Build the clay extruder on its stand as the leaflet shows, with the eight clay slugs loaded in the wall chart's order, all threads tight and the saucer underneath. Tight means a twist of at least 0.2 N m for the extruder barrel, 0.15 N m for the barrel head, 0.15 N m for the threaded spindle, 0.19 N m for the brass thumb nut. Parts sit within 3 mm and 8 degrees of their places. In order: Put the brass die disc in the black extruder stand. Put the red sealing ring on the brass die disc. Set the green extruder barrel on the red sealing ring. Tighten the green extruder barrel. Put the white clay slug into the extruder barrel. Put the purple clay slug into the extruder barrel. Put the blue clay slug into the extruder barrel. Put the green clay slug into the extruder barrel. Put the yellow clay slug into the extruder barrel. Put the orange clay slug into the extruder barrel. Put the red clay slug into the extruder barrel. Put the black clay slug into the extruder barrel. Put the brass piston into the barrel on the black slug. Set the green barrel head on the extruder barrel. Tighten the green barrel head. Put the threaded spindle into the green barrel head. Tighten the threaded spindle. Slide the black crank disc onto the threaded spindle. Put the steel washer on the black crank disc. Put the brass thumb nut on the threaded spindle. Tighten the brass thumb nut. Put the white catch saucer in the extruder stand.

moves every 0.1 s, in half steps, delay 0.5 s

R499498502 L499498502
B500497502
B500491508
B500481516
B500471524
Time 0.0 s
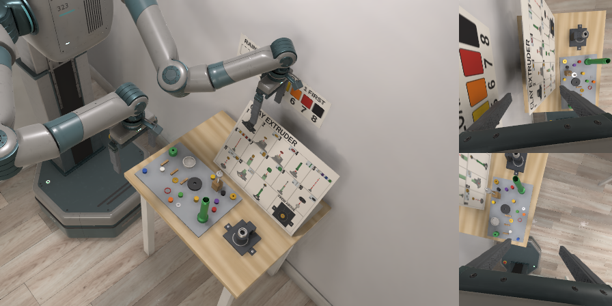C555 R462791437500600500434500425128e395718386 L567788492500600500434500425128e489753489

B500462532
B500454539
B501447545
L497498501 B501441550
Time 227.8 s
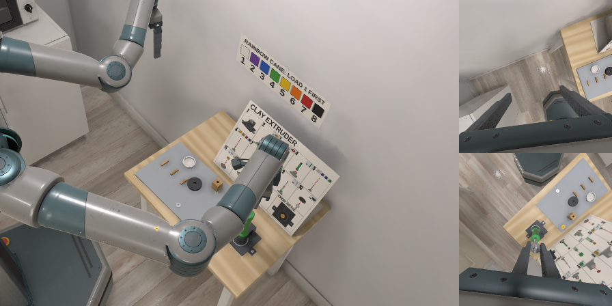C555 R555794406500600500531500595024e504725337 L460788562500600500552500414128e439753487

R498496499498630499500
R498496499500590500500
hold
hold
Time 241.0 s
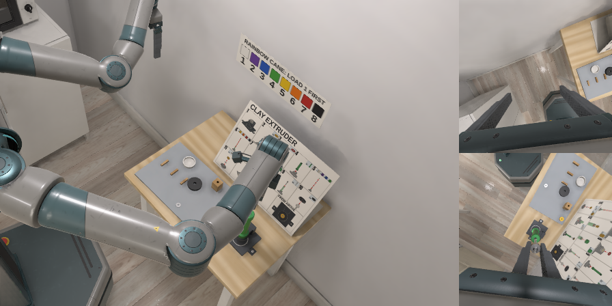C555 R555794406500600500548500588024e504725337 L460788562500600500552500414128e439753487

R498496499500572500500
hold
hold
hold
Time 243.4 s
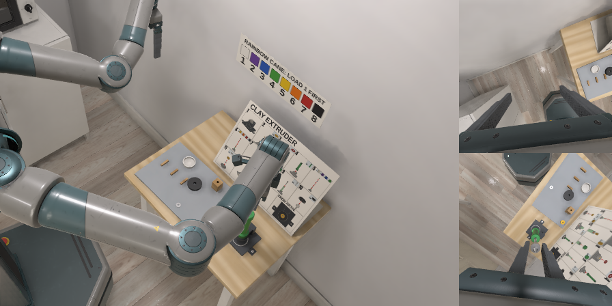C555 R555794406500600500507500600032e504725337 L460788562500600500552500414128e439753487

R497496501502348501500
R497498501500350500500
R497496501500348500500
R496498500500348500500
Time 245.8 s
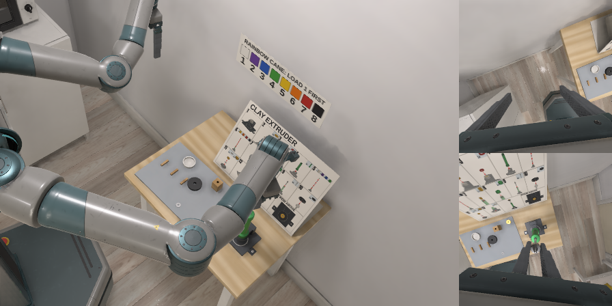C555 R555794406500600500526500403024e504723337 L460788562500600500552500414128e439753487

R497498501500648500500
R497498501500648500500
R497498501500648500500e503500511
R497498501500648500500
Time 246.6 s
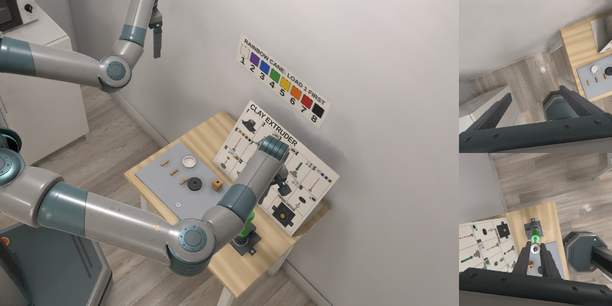C555 R555794406500600500402500482024e504724337 L460788562500600500552500414128e439753487

R497498501498648499500
R497498501498648499500
R497498501498646499500e503498508
R497498501499640497500
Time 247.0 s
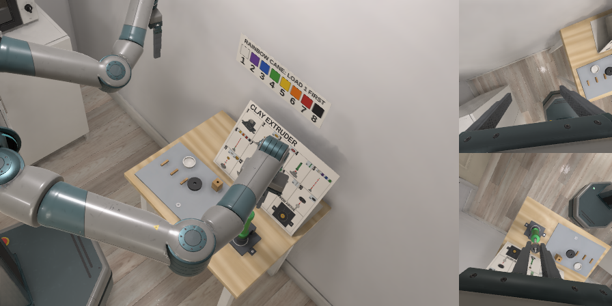C555 R555794406500600500419500559024e504724337 L460788562500600500552500414128e439753486

R497498501498630499500
R498498499498610499500
R498498499500588500500
R498498499500558500500
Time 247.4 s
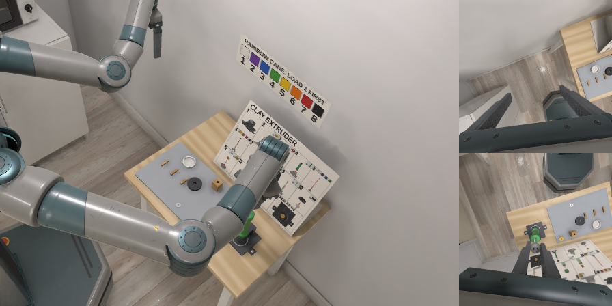C555 R555794406500600500487500599024e504725337 L460788562500600500552500414128e439753486

hold
hold
hold
hold
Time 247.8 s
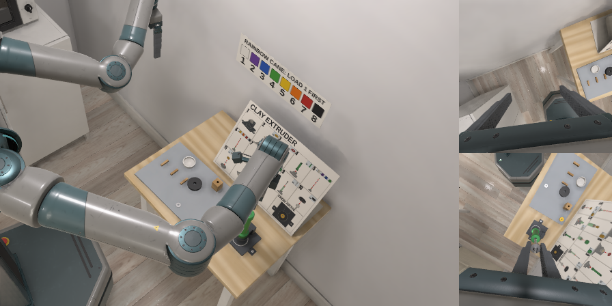C555 R555794406500600500549500587024e504724337 L460788562500600500552500414128e439753487

hold
R498496499498500499510
R498496499498500499508
hold
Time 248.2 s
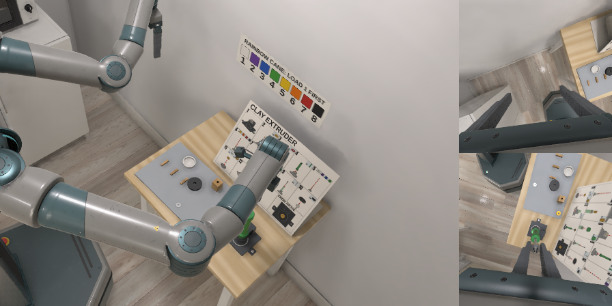C555 R555794406500600500560500580024e504725337 L460788562500600500552500414128e439753487

hold
hold
hold
hold
R497484501500492500535
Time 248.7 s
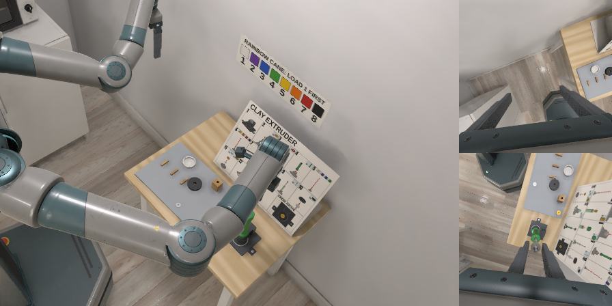C555 R555794406500600500560500580032e504724337 L460788562500600500552500414128e439753487

R496466503500482500500
R496440503500466500500
R492426507500452500500
R476430524500436500500
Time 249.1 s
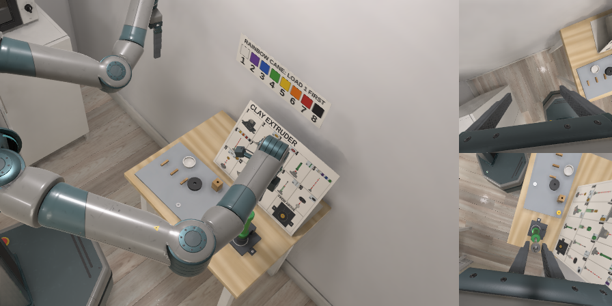C555 R555794406500600500560500580032e504724337 L460788562500600500552500414128e439753487

R459446544500424500500
R445478564500412500500
R437506575500406500500
R435530579500398500500
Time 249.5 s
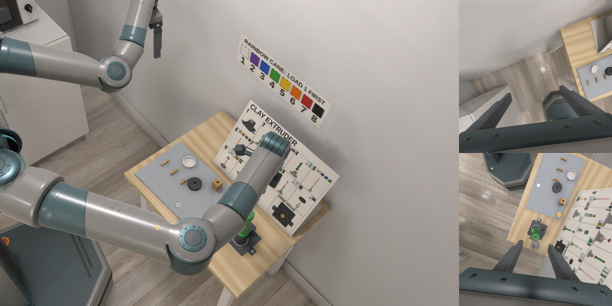C555 R555788406500600500548500588067e504721337 L460788562500600500552500414128e439753487

R434542576500394500500
R436550573502388501500
R437556571501384503500e508524547
R440562568501380503500
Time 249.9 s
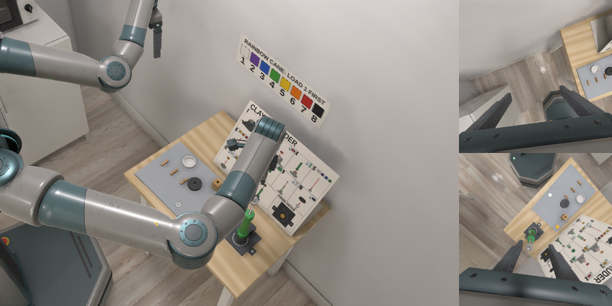C555 R549782413500600500511500599067e505719339 L460788562500600500552500414128e439753487

R443564567500378500500
R444568566500376500500
R445570564500376500500
R447574560500376500500
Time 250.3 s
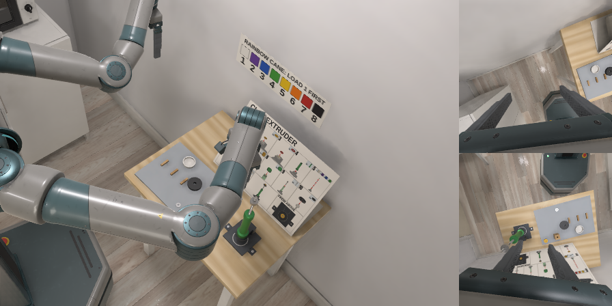C555 R538790426500600500447500585067e506723347 L460788562500600500552500414128e439753487

R447576558502376501500
R451580556502376501500
R453584552502378501500
R457586550500382500500e496538556
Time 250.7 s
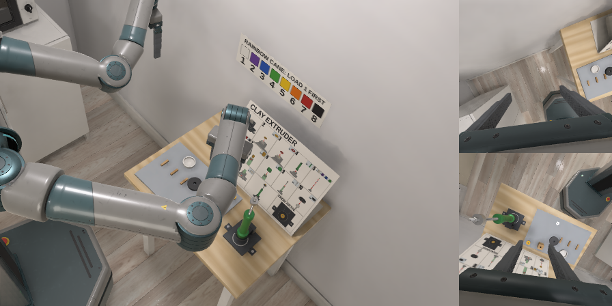C555 R530801436500600499406500533067e507728354 L460788562500600500552500414128e439753486

R457588548500384500500e494536555
R462590543500390500500
R464592540500394500500
R468596535500400500500
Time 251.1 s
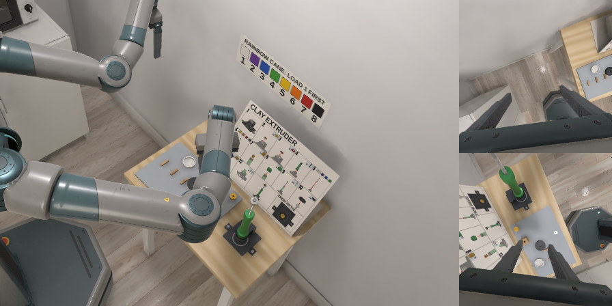C555 R522814445500600500406500467067e507734362 L460788562500600500552500414128e439753486

R473598531503406499500
R476598524502416501500
R482590518502426501500
R487580511501442498500
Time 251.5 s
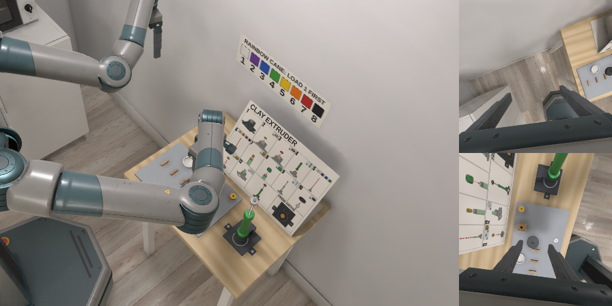C555 R516828452500600499443499418067e506740371 L460788562500600500552500414128e439753486

R491566509501456498500
R494548504501472498500
R497532501
R497518501
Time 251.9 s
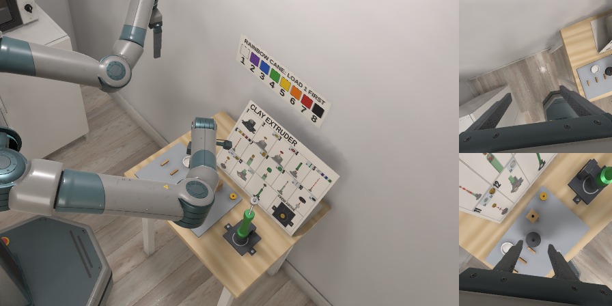C555 R513844457499600500487500401067e503748377 L460788562500600500552500414128e439753486

hold
hold
hold
hold
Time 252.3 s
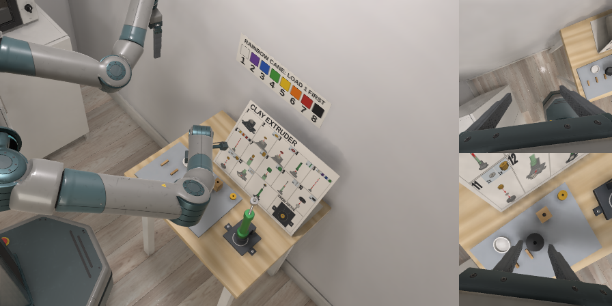C555 R512853458500600500507500400067e502752379 L460788562500600500552500414128e439753486

R498508499
R500516500
R499522502
R499522502
R498518499
R498512499
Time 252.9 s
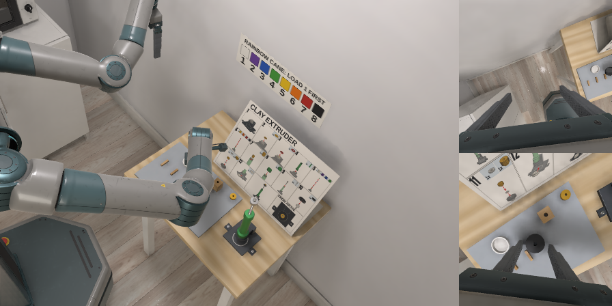C555 R512855458500600500508500400067e501753380 L460788562500600500552500414128e439753486

hold
hold
hold
R497498501500500500479
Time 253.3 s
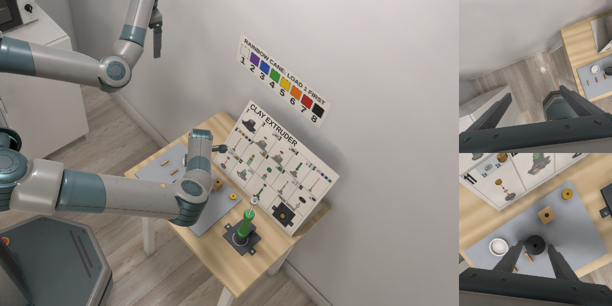C555 R512858458500600500508500400067e500755381 L460788562500600500552500414128e439753486

hold
hold
hold
hold
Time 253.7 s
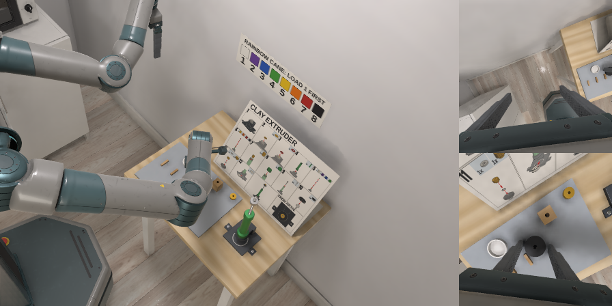C555 R512859458500600500508500400067e500756381 L460788562500600500552500414128e439753486

hold
R498478499500500500490
R498454499
R502422496500504500500
R501398494500508500500
R509376487500514500500
R512364481500516500500
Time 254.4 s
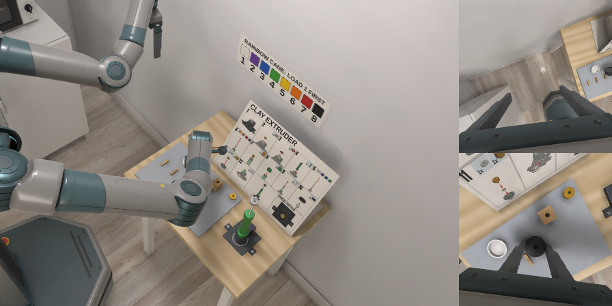C555 R512859458500600500508500400053e500756381 L460788562500600500552500414128e439753486

R521358472497518501500
R525358468497520501500
R532362460499522502500
R540366453500522500500
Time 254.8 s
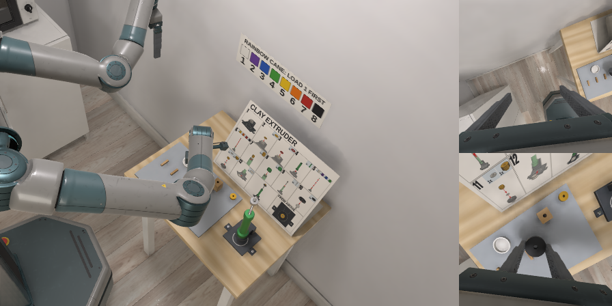C555 R512848458500600501506501400053e503748377 L460788562500600500552500414128e439753486

R544372444500524500500e510428446
R551376436500524500500
R558382431499526502500
R563390426499526502500
